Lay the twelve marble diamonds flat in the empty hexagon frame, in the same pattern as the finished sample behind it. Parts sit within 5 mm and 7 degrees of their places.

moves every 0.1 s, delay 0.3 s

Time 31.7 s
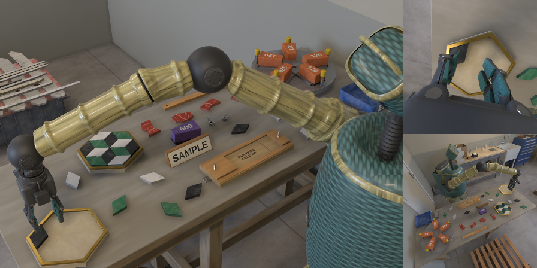C538 R398739469499600500585501553052e508644503

R545500532500510499500e530466517
R544502531500510499500e529471515
R543505531501510499500e527475513
R536510525501508499500e519483509
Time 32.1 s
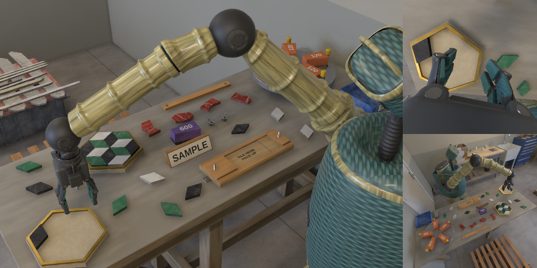C538 R418737482499600500591501541065e522626512

R522515515500507499500
R511515507500505499500
hold
R501500501
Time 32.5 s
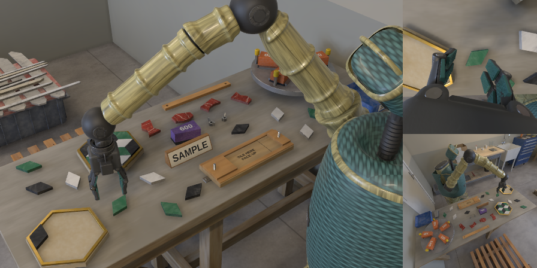C538 R437739495499600500596501528065e534614517

R500499500
hold
hold
hold
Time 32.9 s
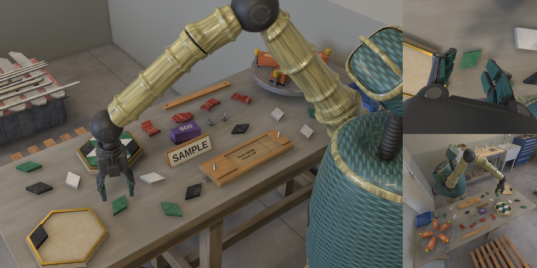C538 R440743497500600500597500523065e534614517

hold
R499500499
hold
hold
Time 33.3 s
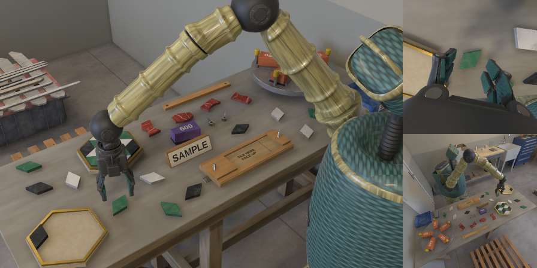C538 R440743497500600500597500523065e534614517

hold
R502511498500502500489
R503521495500503500500
R502522496500502500500
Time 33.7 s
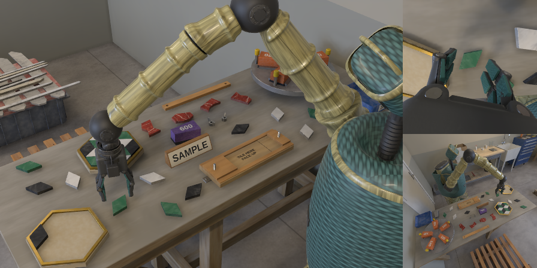C538 R439743497500600500597500523065e534614517

R501518499
R501511500
R500506500
hold
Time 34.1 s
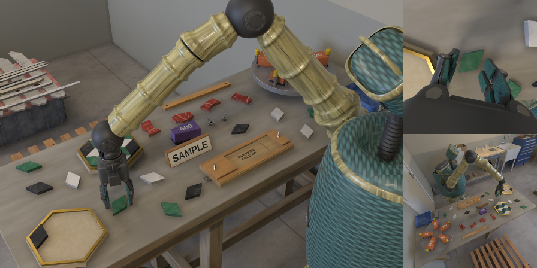C538 R440751495500600500598500520054e531617515

hold
R501500500500500500483
hold
hold
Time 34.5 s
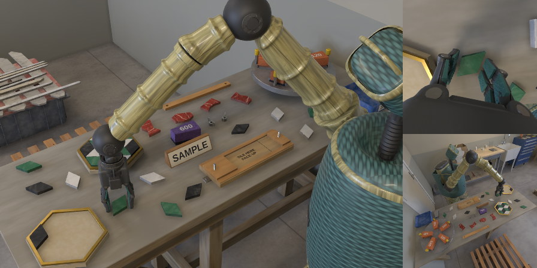C538 R440754495500600500598500520054e529618514

hold
R500498500
R500491500
R500485500
R500488500
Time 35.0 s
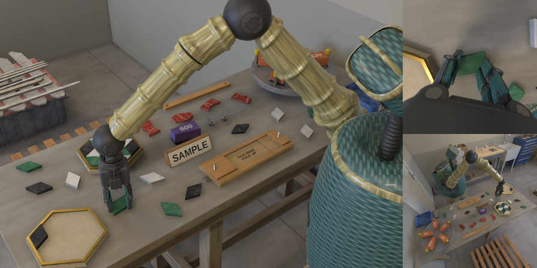C538 R440754495500600500598500520041e530618514

hold
hold
hold
R500495500500496500500
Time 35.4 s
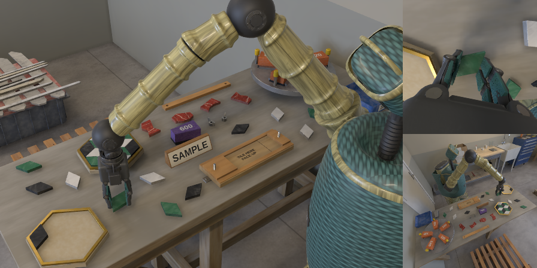C538 R440749495500600500598500520041e532616515

R500490499500491500500
R498485497500487500500
R495482493500484500500e502499512
R490482487500483500500e498502510
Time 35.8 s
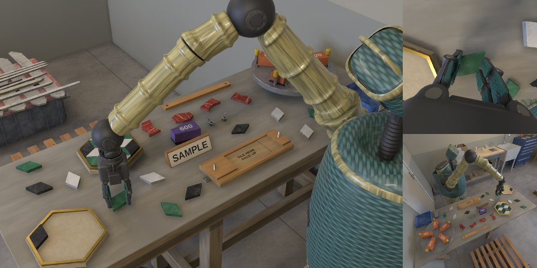C538 R440749495500600500597500523041e532616515

R486484482500483500500e494506505
R482487478500483500500e490509500
R481491476500483500500e487511498
R480494475500483500500
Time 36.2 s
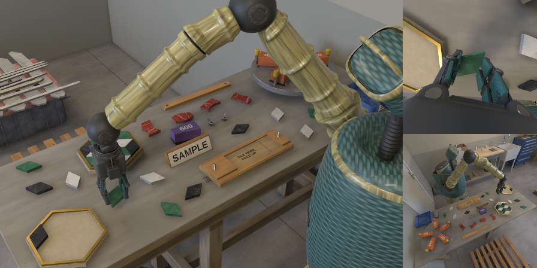C538 R438742492500600500590500544041e532616519

R480496475500484500500
R480498474499483500500
R480499474499483501500
R480500475500483501500
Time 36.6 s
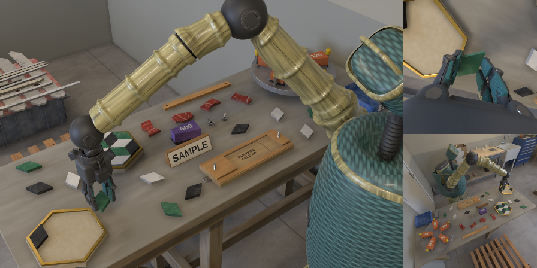C538 R428737481501600500573499568041e525622518

R480499474500483500500
R480500474500483500500
R480501474499483501500e483522492
R480500475499484501500e483523492
